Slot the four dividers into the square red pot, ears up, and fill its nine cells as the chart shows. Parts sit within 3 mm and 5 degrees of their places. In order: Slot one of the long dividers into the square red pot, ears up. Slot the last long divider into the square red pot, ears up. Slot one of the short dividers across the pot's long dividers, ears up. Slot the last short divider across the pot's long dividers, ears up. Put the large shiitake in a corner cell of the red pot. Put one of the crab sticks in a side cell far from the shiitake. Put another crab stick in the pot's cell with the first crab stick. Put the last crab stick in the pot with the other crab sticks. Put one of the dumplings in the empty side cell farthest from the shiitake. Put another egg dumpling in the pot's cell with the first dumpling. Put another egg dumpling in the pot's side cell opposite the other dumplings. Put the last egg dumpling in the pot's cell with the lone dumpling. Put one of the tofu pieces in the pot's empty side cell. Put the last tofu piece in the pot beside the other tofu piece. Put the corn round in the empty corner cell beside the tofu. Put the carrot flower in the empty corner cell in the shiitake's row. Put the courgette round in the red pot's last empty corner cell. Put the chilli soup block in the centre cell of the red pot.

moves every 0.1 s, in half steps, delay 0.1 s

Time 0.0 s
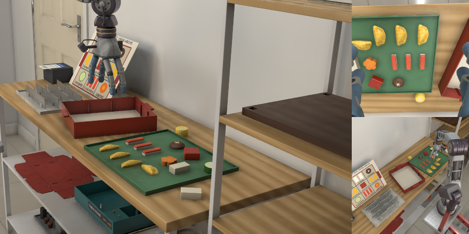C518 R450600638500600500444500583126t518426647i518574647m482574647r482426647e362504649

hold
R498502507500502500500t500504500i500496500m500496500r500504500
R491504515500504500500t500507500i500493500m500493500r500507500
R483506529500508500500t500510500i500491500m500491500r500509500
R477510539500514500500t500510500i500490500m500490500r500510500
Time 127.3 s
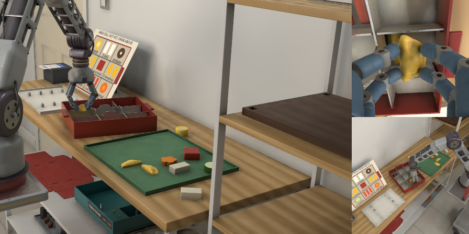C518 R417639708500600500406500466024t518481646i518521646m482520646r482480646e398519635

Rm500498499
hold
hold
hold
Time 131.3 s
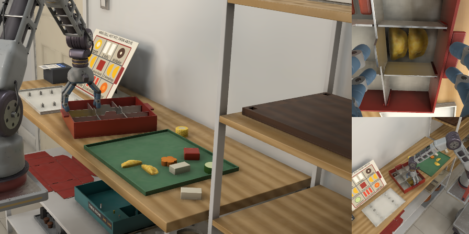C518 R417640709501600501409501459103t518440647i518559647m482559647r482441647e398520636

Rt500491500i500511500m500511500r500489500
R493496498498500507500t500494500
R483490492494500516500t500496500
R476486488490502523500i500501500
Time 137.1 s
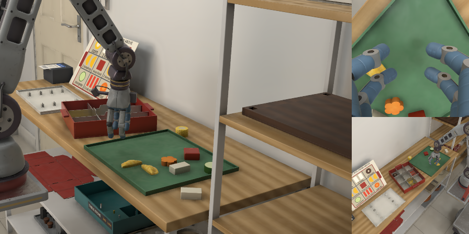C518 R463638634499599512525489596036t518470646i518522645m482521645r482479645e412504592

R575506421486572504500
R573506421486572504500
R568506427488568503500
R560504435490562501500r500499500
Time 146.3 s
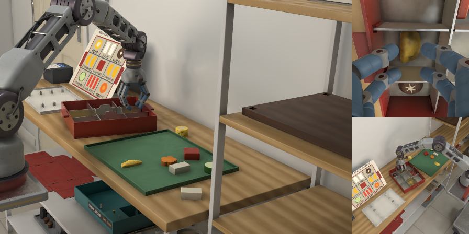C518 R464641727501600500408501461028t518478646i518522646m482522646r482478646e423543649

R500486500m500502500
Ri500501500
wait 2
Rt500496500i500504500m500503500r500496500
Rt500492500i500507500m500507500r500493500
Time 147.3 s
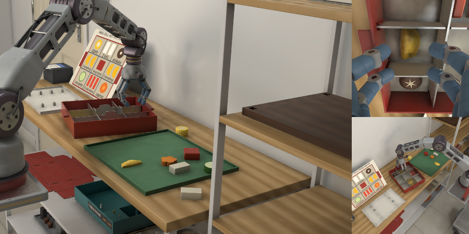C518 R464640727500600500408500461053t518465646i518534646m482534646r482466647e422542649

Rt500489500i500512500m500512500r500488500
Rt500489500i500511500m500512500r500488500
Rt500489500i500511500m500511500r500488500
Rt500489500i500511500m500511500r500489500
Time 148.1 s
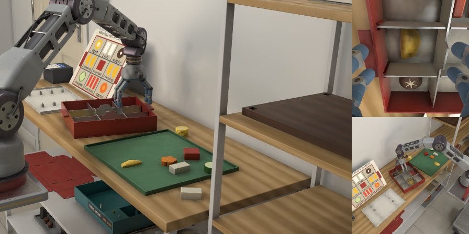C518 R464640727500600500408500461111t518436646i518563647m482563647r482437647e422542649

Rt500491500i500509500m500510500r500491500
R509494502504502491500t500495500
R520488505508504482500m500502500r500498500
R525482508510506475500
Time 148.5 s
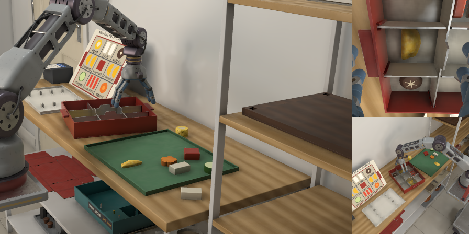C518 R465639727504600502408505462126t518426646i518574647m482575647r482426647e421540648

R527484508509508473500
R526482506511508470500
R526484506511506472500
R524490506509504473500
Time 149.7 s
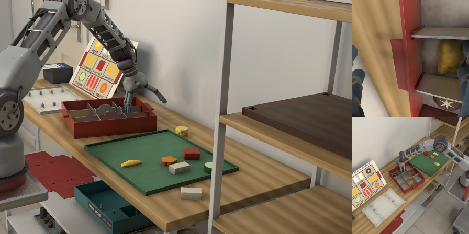C518 R476647730537592512413539471126t518426646i518574647m482574647r482426647e418540650

R515502511500496500500
R516502514500494500500
R518500512500494500500
R511502510i500499500
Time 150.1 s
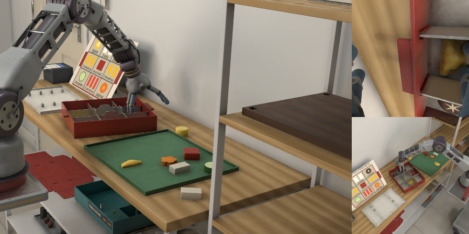C518 R479648732537592514414539469126t518426646i518575647m482574646r482426647e420543651

hold
hold
R500500500
hold
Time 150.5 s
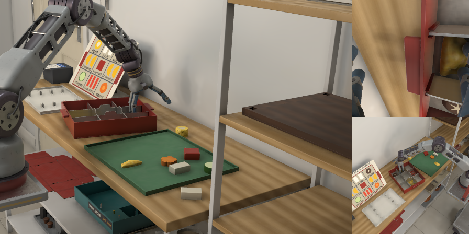C518 R480648733536592514414539468126t518426646i518574647m482574646r482426647e421543651

R502500499m500499500
R504500499
R506500498500502500500
R506500498500504500500
Rm500501500
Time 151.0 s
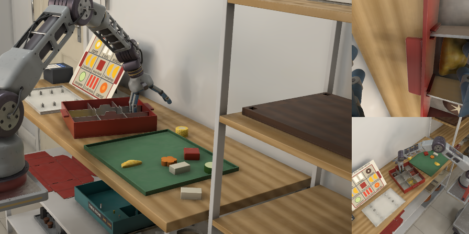C518 R481648733537592513413539469126t518426646i518574647m482573646r482426647e421544651

R502500501
R500494500
R498482501
R496462499
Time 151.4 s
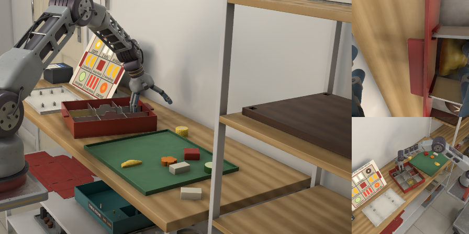C518 R481648733537592513413539469126t518426646i518574647m482574646r482426647e421544651

R498444501
R500434500
R500442500
R500462500
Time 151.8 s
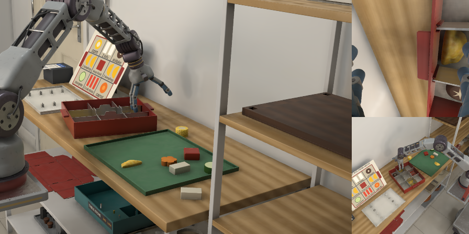C518 R481636733537592513413539470126t518426646i518574647m482574646r482426647e419538647

R500480500
hold
R500500500
hold
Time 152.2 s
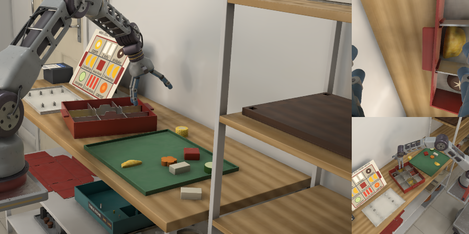C518 R481633733537592513413539469126t518426646i518574647m482574646r482426647e419537647

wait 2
R499502488500504500500t500504500i500497500m500496500r500503500
R497502472501510502500t500508500i500493500m500493500r500507500
R496502443502518506500t500510500i500491500m500491500r500509500
R494502419504528509500t500510500i500490500m500490500r500510500
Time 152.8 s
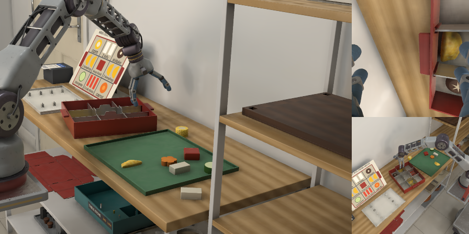C518 R480633727536593511411538475117t518434646i518566647m482567647r482433647e418534644

R492504397503534512500t500508500i500490500m500490500r500510500
R490506389503536512500t500507500i500490500m500490500r500510500
R489508385503538512500t500505500i500489500m500489500r500510500
R490506383503540512500t500506500i500489500m500489500r500510500
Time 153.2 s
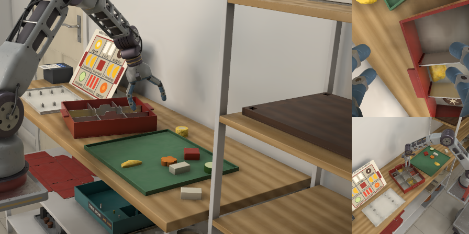C518 R478634706531595506405531499094t518444647i518554647m482554647r482446647e417524633

R490506383504538514500t500506500i500489500m500489500r500510500
R491506385504538514500t500507500i500489500m500489500r500511500
R491506385502538514500t500508500i500489500m500489500r500511500
R491506385501538512500t500508500i500488500m500488500r500511500
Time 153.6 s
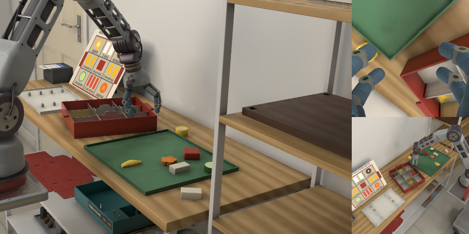C518 R476635685525597502406524523075t518451647i518542647m482542647r482457647e417518624

R490506383503538512500t500509500i500488500m500488500r500511500
R488508383504538514500t500508500i500495500m500494500r500511500
R490508383504538514500t500509500i500495500m500495500r500506500
R490506383501538512500t500510500i500496500m500496500r500504500
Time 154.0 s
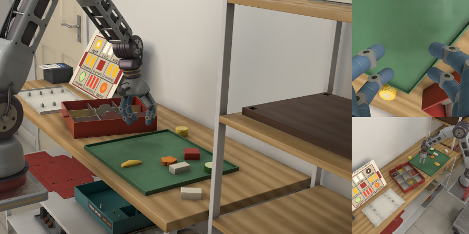C518 R474637661516599499413514547053t518462647i518531647m482531647r482470647e416512612

R490506383501538512500t500503500i500498499m500498499r500503499
R491506385503538512500t500508498i500486496m500486496r500515496
R491508385504538514500t500502500i500499500m500499500r500501500
R490506389503536512500i500500501m500501500r500499500
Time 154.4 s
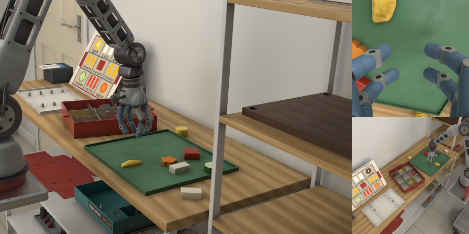C518 R471638635506600499430505572034t518472646i518522645m482522645r482479645e415507598

R491506411501530510500t500501501i500506502m500505502r500493502
R494502437500522506500m500503501r500496500
R498502461499514504500i500502500r500498500
R500500475501508502500
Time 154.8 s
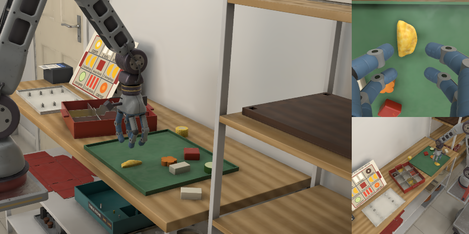C518 R470639621501600499442501582039t518472647i518527647m482527647r482473647e415505592

R499502488
hold
hold
hold
R500522500
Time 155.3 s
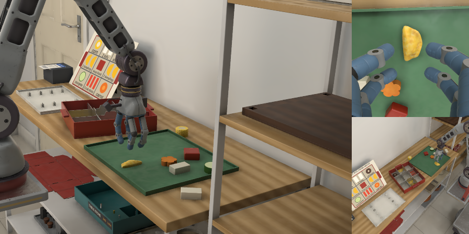C518 R470639619501600500444501583039t518473647i518527647m482527647r482473646e415505590

R500542500
R500554500
R500550500
R501544502
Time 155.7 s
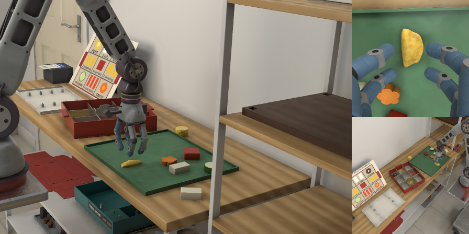C518 R470646619500600500444501583039t518473647i518527647m482527647r482473646e420507593

R500534500
R500528500
R500526500
R500518500
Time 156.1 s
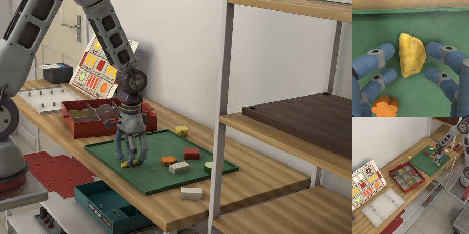C518 R470654619500600500444501583039t518473647i518527647m482527647r482473646e427511597

hold
hold
hold
Rt500504500i500497500m500497500r500503500
R500504500t500507500i500493500m500493500r500507500
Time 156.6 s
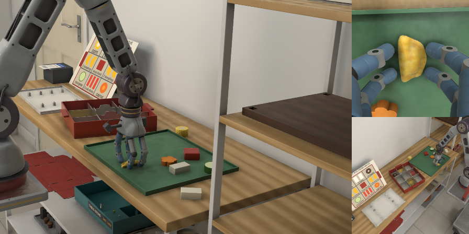C518 R470656619500600500444500583039t518473647i518527646m482527646r482473646e427511597

Rt500510500i500490500m500490500r500510500
Rt500505500i500489500m500489500r500510500
Ri500501500m500495500r500505500
Rt500503499i500496499m500497499r500503499
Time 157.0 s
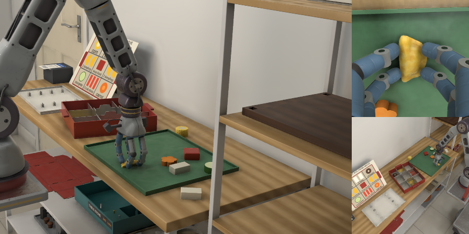C518 R470656619500600500444500583025t518480647i518521647m482520647r482480647e427511597

Rt500505498i500495498m500496498r500505498
hold
Rt500503499
hold
hold
Ri500496499
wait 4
R500500500
R500494500
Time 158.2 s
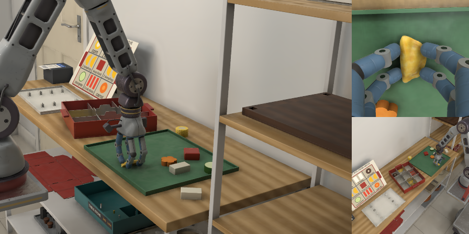C518 R470656619501600500444501583023t518481646i518521646m482520646r482481646e427511597

R500476500
R500452500
R500434508501498502500
R499428521501494502500
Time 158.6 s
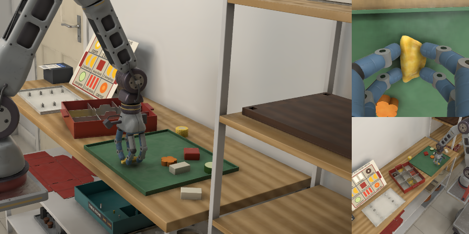C518 R470649619501600500444501583023t518482646i518520646m482520646r482481646e421508594

R497440546500486500500
R496466573500474500500
R494488597498464501500
R495498607500460500500
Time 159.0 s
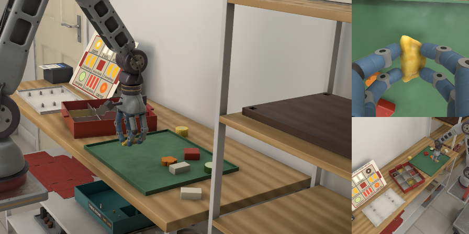C518 R469639630500600500434500575023t518482646i518520646m482520646r482481646e416507597

R493500609500460500500
R495502609501462502500
R493500609502462501500
R493500607502462499500
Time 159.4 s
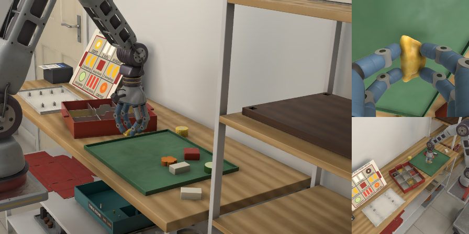C518 R468639649500600499418501557023t518482646i518520646m482520646r482481646e418510605

R493500607502462499500
R493500609500462500500
R495500609502462499500
R495500609502460499500
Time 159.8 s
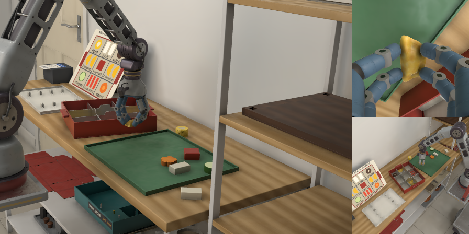C518 R467639674500600499405501530022t518482646i518520646m482520646r482481646e420517620

R495500607502460501500
R493500609500462500500
R493500609500462500500
R493500609502462499500
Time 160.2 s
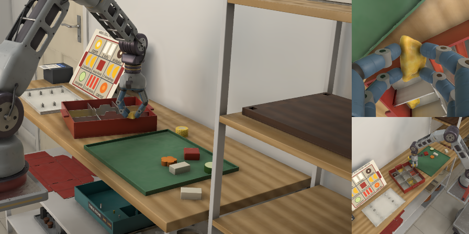C518 R465639696501600499400501503022t518482646i518520646m482520646r482481646e421525633

R495502609502462499500
R495500607502462499500
R494502595502466499500
R496500571502474499500
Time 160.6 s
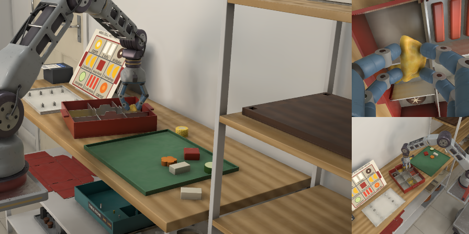C518 R464639717501600500403500476022t518482646i518520646m482520646r482481646e422537645

R498500548500484500500
R500500531500490500500
R498500517502494499500
hold
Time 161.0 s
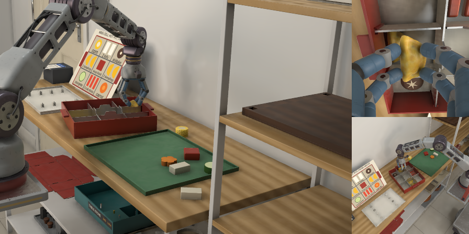C518 R464639727501600500406500465022t518482646i518520646m482520646r482481646e422542649

hold
R500500500
hold
R500504500
R502520499500496500500
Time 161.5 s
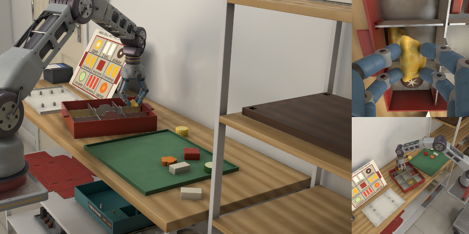C518 R463639727501600501406501465022t518482646i518520646m482520646r482481646e422542649

R502538499500494500500
R502544499
R500534500
R500520500
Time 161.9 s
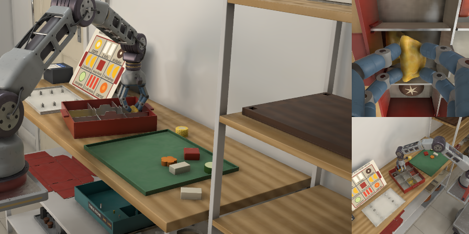C518 R464646727501600501407501462022t518482646i518520646m482520646r482481646e423544650

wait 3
Ri500497499m500497499r500503499
Rt500501500i500499500m500499500r500501500
Rt500499500i500501500m500501500r500499500
hold
